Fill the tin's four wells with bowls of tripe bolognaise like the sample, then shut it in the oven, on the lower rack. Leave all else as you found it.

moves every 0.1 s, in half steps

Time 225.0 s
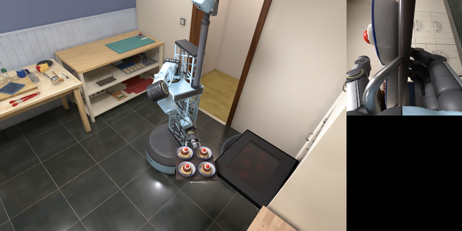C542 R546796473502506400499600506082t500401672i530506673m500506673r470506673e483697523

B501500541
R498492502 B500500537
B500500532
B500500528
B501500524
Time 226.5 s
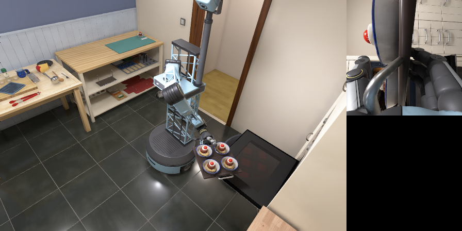C542 R581796481522506403499600506082t500401672i530506673m500506673r470506673e507697519

R557492514492486499500
R568492518492484497500e542498499
R578492519494482497500e548496501
R592494520494480499500e552496502
R598494521494480499500e552500502
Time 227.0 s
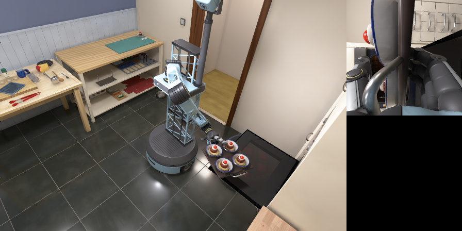C542 R599796485535506407498600506082t500401672i530506673m500506673r470506673e517697519

R600492521494478499500e548500501
R602492523494478499500e552498504
R600494523494476497500e552500506
R602496523494476497500e548500505
R600494521494478497500e544500505
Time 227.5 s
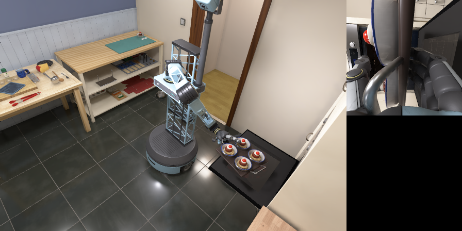C542 R626796491552507415495600506082t500401672i530506673m500506673r470506673e530697521

R598492521494478497500e545500507
R594492521494480497500e545500509
R588492520496480498500e539502508
R575492516496484496500e530506505
R561492513494486495500e526504505
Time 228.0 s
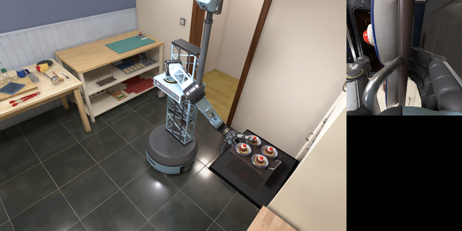C542 R647797495565509424493600506082t500401672i530506673m500506673r470506673e540697523

R547494511494488495500e522506504
R537492508494490495500
R519490506
hold
hold
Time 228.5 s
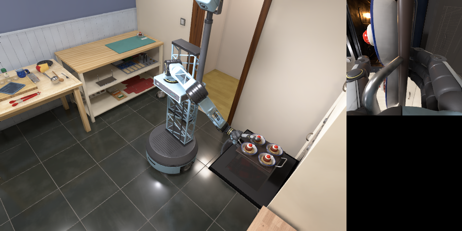C542 R657797498570509429493600505082t500401672i530506673m500506673r470506673e544697524

hold
hold
R500492502497500494500
R500490502
hold
R500490502495500493500
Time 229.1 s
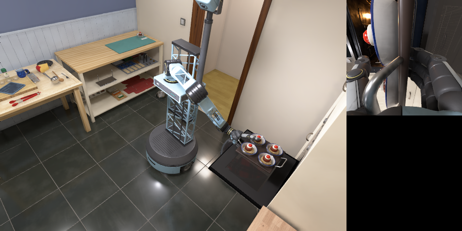C542 R657796498570509429493600506082t500401672i530506673m500506673r470506673e544697524

hold
hold
R509494491
R520496480
R534498468
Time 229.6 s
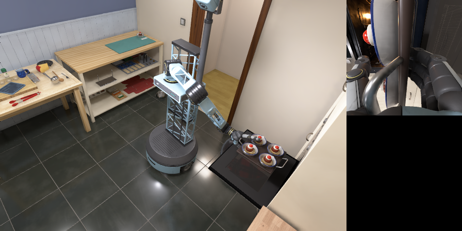C542 R659797496570508429494600506082t500401672i530506673m500506673r470506673e545698524

R541496460e520510504
R548494451
R554492448
R555494444
R555492444e531518510
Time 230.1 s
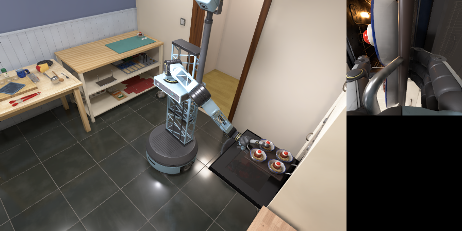C542 R672798483570508429494600506082t500401672i530506673m500506673r470506673e550703526

R554492446e533516512
R556492446e531522511
R554500446
R553506443
R552508445
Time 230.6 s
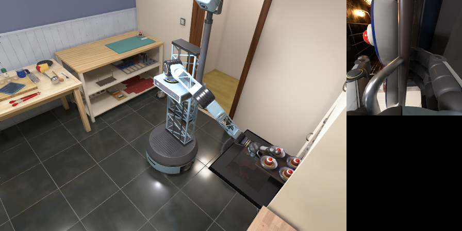C542 R687800469571508430494600505082t500401672i530506673m500506673r470506673e559710528

R552504445
R552498445
R552494445
R552488445e545540525
R550488449e549544528
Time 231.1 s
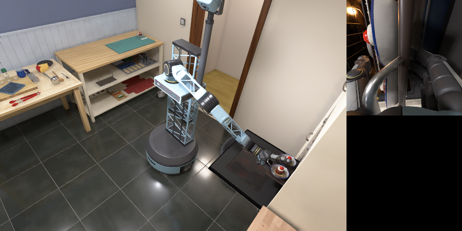C542 R701803454571509430494600506082t500401672i530506673m500506673r470506673e568720533

R545490457
R538496464497502494500
R525498477496502496500
R512496485
R500492498496500496500
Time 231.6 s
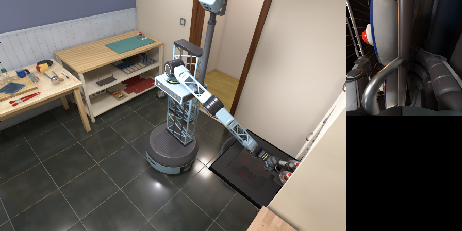C542 R712806444570510429493600507080t500401672i530504672m500505672r470505673e576728538

R496490504
hold
hold
hold
hold
